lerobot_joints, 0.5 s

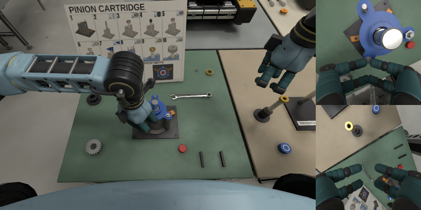R joints 93 78 -76 126 100 -103 -101, 371 -296 216, 1 1 -100, -86 51 0, 22, tips 19 -19 109, 19 19 109, -19 19 109, -19 -19 109. L joints 81 33 -88 129 -98 93 -29, 311 53 102, 0 0 -100, -57 -82 0, 4, tips 19 10 109, 19 -10 109, -19 -5 107, -19 5 107. Torso joints 662. Base. Camera 119 -3 545, 49 -1 -87, -3 -100 0
{"right_j1.pos": 93.1, "right_j2.pos": 78.2, "right_j3.pos": -76.0, "right_j4.pos": 125.6, "right_j5.pos": 100.5, "right_j6.pos": -103.0, "right_j7.pos": -100.5, "right_grip.pos": 19, "right_thumb_x.pos": 18.7, "right_thumb_y.pos": -18.8, "right_thumb_z.pos": 108.9, "right_index_x.pos": 18.6, "right_index_y.pos": 19.1, "right_index_z.pos": 109.3, "right_middle_x.pos": -18.6, "right_middle_y.pos": 19.1, "right_middle_z.pos": 109.3, "right_ring_x.pos": -18.6, "right_ring_y.pos": -18.9, "right_ring_z.pos": 109.3, "left_j1.pos": 80.8, "left_j2.pos": 32.5, "left_j3.pos": -87.8, "left_j4.pos": 129.0, "left_j5.pos": -97.9, "left_j6.pos": 92.7, "left_j7.pos": -28.6, "left_grip.pos": 3, "left_thumb_x.pos": 18.6, "left_thumb_y.pos": 9.9, "left_thumb_z.pos": 109.2, "left_index_x.pos": 18.6, "left_index_y.pos": -10.1, "left_index_z.pos": 109.3, "left_middle_x.pos": -18.6, "left_middle_y.pos": -4.9, "left_middle_z.pos": 106.7, "left_ring_x.pos": -18.6, "left_ring_y.pos": 5.0, "left_ring_z.pos": 106.8, "t1.pos": 662.2, "forward.pos": 0.0, "left.pos": 0.0, "turn_left.pos": 0.0}

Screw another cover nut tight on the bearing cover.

{"right_j1.pos": 93.1, "right_j2.pos": 78.2, "right_j3.pos": -76.0, "right_j4.pos": 125.5, "right_j5.pos": 100.5, "right_j6.pos": -103.0, "right_j7.pos": -100.6, "right_grip.pos": 19, "right_thumb_x.pos": 18.7, "right_thumb_y.pos": -18.6, "right_thumb_z.pos": 109.4, "right_index_x.pos": 18.6, "right_index_y.pos": 19.0, "right_index_z.pos": 109.4, "right_middle_x.pos": -18.6, "right_middle_y.pos": 19.0, "right_middle_z.pos": 109.4, "right_ring_x.pos": -18.6, "right_ring_y.pos": -18.8, "right_ring_z.pos": 109.4, "left_j1.pos": 80.8, "left_j2.pos": 32.4, "left_j3.pos": -87.9, "left_j4.pos": 128.6, "left_j5.pos": -97.8, "left_j6.pos": 92.5, "left_j7.pos": -31.2, "left_grip.pos": 0, "left_thumb_x.pos": 18.6, "left_thumb_y.pos": -2.8, "left_thumb_z.pos": 98.6, "left_index_x.pos": 18.6, "left_index_y.pos": 8.9, "left_index_z.pos": 91.4, "left_middle_x.pos": -18.6, "left_middle_y.pos": 8.6, "left_middle_z.pos": 94.3, "left_ring_x.pos": -18.6, "left_ring_y.pos": -8.5, "left_ring_z.pos": 94.4, "t1.pos": 662.0, "forward.pos": -0.1, "left.pos": 0.0, "turn_left.pos": 0.0}
